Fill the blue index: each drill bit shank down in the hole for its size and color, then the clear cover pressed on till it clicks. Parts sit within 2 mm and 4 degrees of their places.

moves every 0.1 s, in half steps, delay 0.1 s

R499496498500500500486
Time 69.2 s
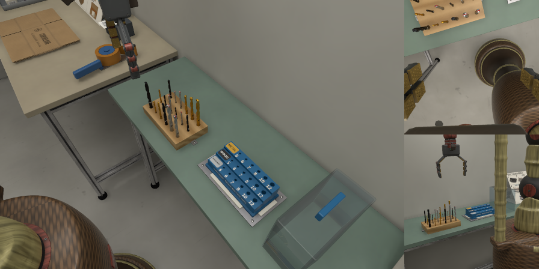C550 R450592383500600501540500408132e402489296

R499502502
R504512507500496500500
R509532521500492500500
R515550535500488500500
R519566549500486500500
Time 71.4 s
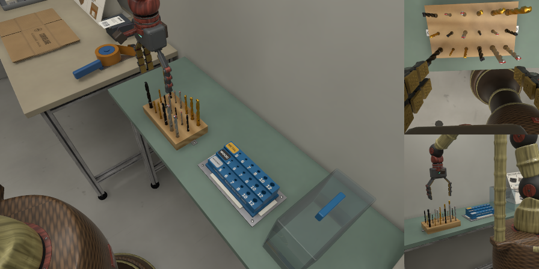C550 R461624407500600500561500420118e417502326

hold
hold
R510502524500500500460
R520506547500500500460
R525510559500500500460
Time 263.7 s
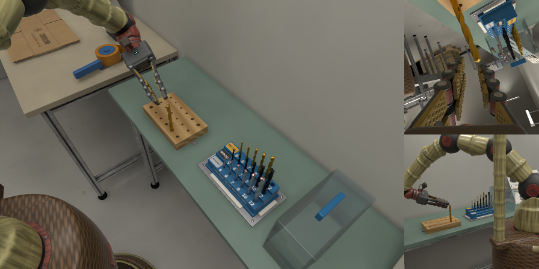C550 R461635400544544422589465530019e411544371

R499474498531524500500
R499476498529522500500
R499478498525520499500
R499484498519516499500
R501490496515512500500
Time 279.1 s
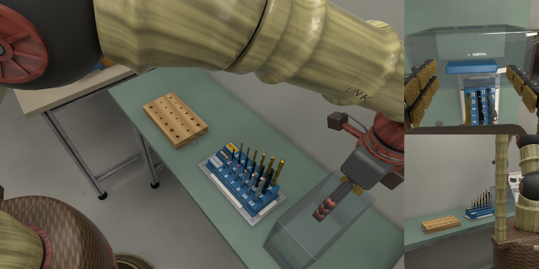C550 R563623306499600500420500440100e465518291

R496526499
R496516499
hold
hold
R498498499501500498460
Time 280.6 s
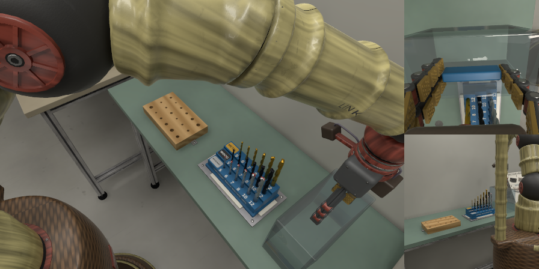C550 R563628306500600500420500440079e466520291

hold
hold
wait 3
R496480499
R498460499
R498426501
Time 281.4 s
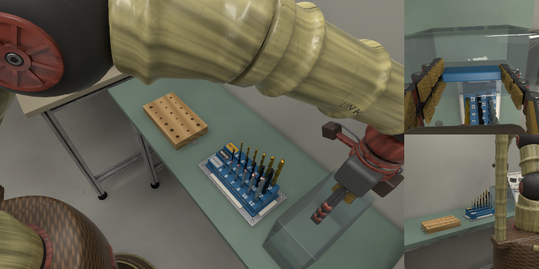C550 R563627306499600500420500440079e466520291

R496400501
R495382505499498498500
R491378508500496500500
R485378515500492500500
R481380522500486500500
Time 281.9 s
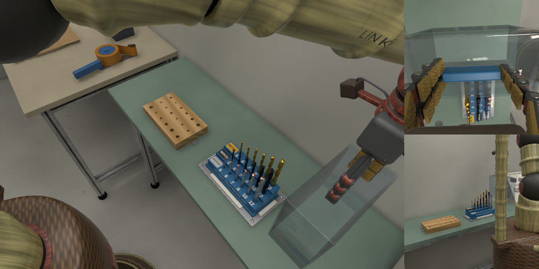C550 R562601307500600500421500439079e460512290

R471388529500478500500
R465398536500470500500
R462420539500464500500
R462440539500460500500
R465460536500460500500
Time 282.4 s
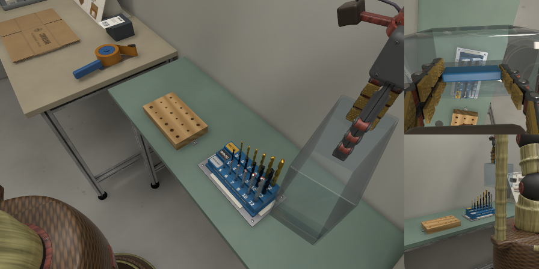C550 R555577315500600500438500421079e452505292

R468470532500460500500
R468476531500460500500
R468482531502460501500
R469484529502460501500
R469486529499460502500
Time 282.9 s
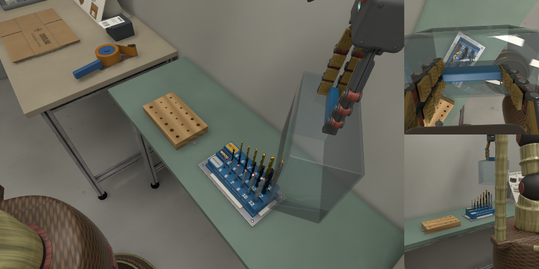C550 R547571324501600500470500405079e446501295

R469488529500460500500
R471488529500462500500
R470488527500462500500
R470488527500460500500
R469490529502460501500
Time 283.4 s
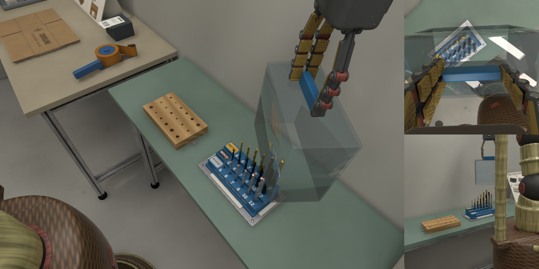C550 R540570332501600499505499400079e441499296

R468490531502460501500
R467494530499460502500
R465494534500460500500
R463498535500462500500
R461502537502464501500
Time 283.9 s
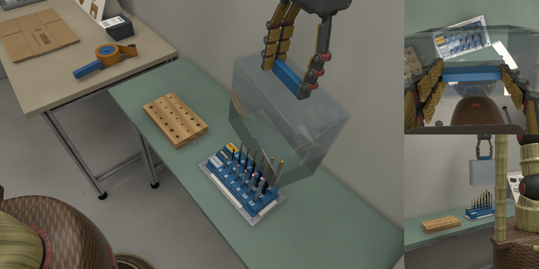C550 R532569341501600499540499408079e435497298

R461516535499468502500
R466524532500472500500
R478528521500484500500
R490522507502494501500
R497510497
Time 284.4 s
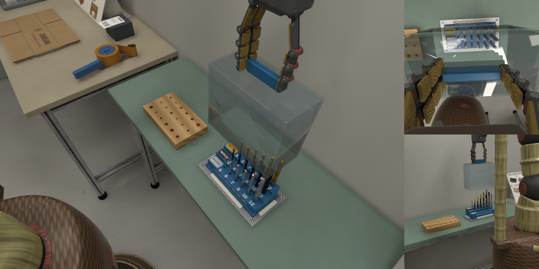C550 R524574349501600499560498420079e431496300

hold
R497494497
hold
hold
hold
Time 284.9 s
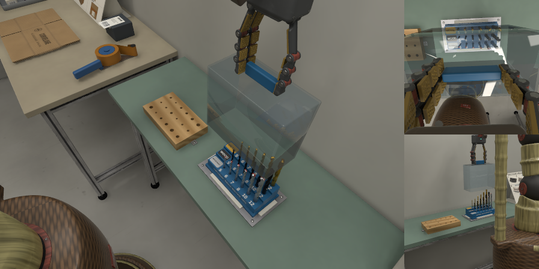C550 R524576349501600499560499420079e431496300

hold
R500494492
hold
hold
hold
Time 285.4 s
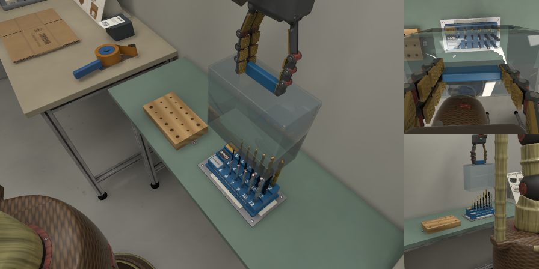C550 R524576348501600500560499420079e431496300

R499496498500498500500
hold
R501502496
R501514496
R499536496
R499556496
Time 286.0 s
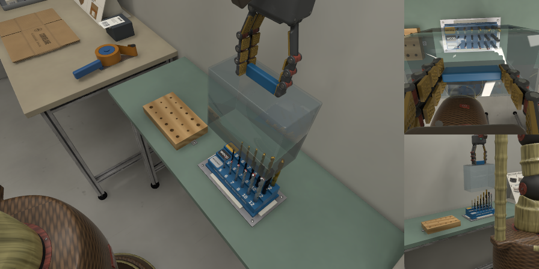C550 R524577349500600499560499420079e431497300

R497572495
R499584498
R499588498
R499584498
R497570495
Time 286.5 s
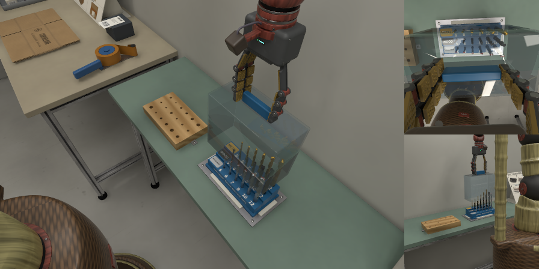C550 R525597349500600499560499420079e434500302

R497554495
R497534495
hold
hold
hold
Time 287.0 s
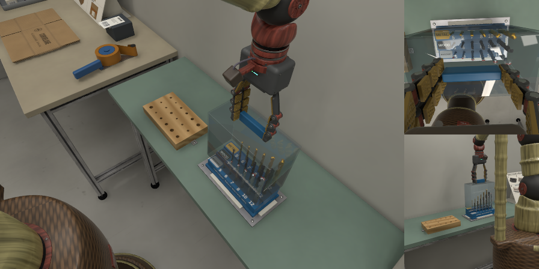C550 R525610348501600499560499420079e437502303

hold
R499502498
R499508498
R499512498
R499512498
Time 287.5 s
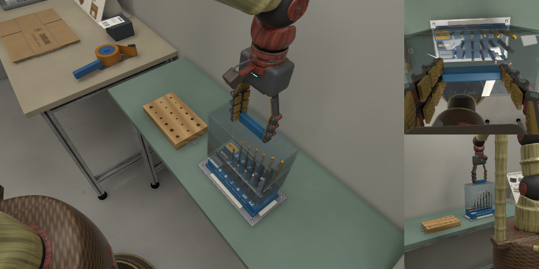C550 R525611349501600499560499420079e438503303

R497516497
R497520497
R499522498
R499524496
R499528496
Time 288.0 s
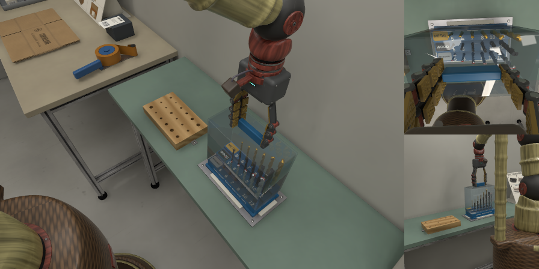C550 R525617349500600499560499420079e439504304

R499530496
R499524498
R499516498
R499506498
R499500498
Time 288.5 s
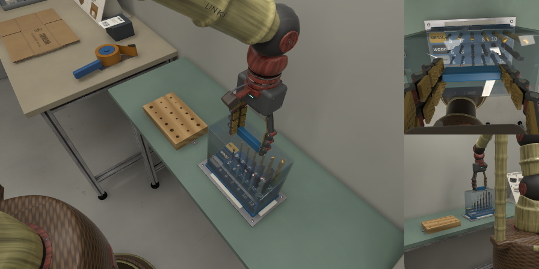C550 R525624349500600499560499420079e441506305

hold
hold
R499504498
R499510498
R499514496
R499520496
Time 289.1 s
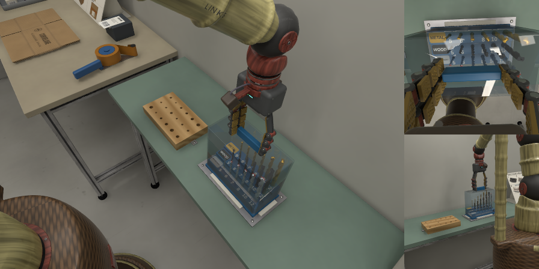C550 R525624349501600499560499420079e442507306

R499524498
R499526498
hold
R499524496
R499516496
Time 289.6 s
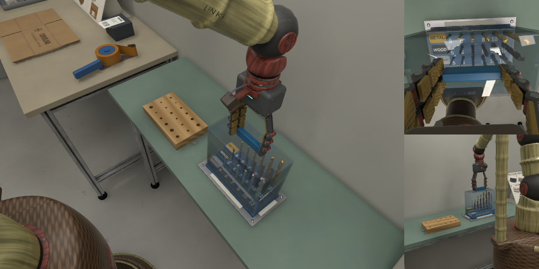C550 R524624349501600499560499420079e443507306

R499506496
R499500496
R499494496
R499492496
R497490495
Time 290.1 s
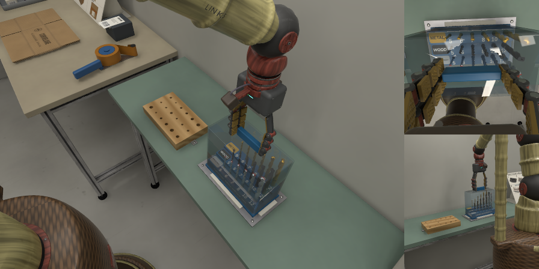C550 R525624349500600499560499420079e442507306

hold
hold
hold
R501492498
R501496498500500500521
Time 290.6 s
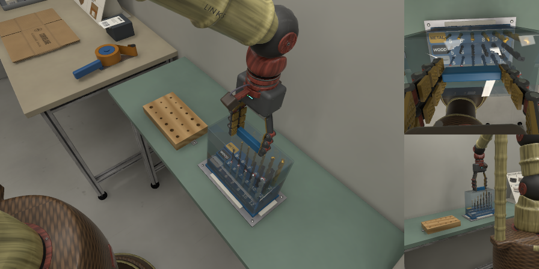C550 R524624349501600500561499420079e441506305

hold
hold
hold
hold
hold
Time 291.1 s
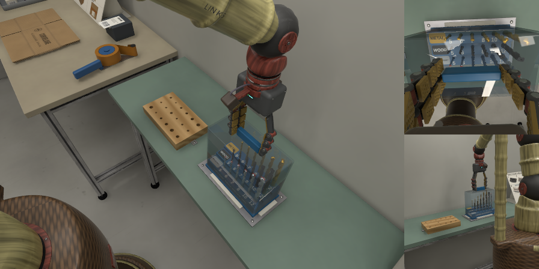C550 R525624349501600500561499420084e441506305

hold
R497498497
R497496497
R497484495
R499466496
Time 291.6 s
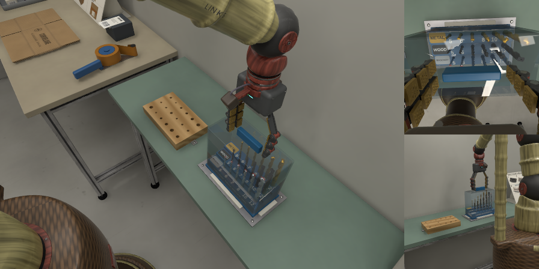C550 R525624349501600499561499420100e441506305

R499438498
R499418498
R499414498
R499426498
R499446498
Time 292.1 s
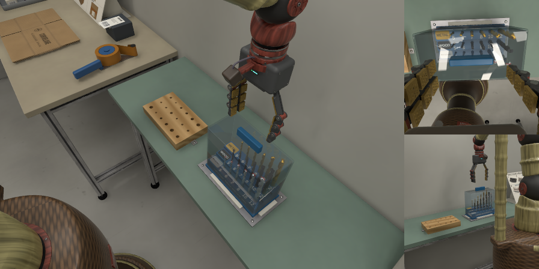C550 R524608348501600500561499420100e437502303

R501464498
R499484496
hold
hold
R499496498
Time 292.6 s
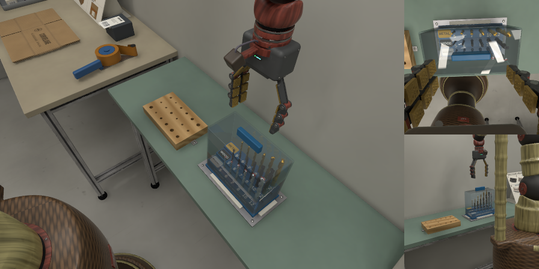C550 R525602349501600499561499420100e435501302

hold
hold
hold
hold
hold
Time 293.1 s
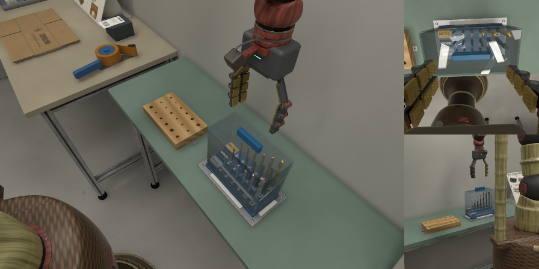C550 R525602349501600499561499420100e435501302

done
